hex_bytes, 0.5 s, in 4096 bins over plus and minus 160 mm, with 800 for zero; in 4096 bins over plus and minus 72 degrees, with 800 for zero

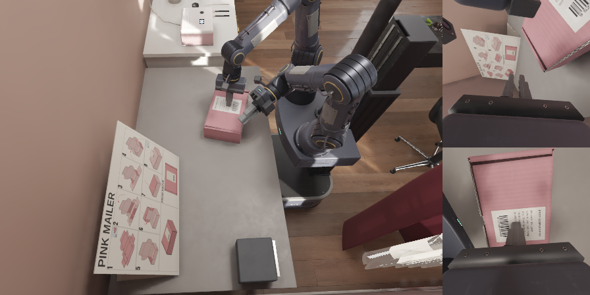R 39 793 685, -4 99 -14, -98 -1 20, 0. L 86 724 548, -73 42 -54, 46 89 7, 10. Base. Camera 878, 1 86 51, 100 -1 0

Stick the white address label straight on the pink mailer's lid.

8216B274F800800800FFF803800808800800800E81800800800
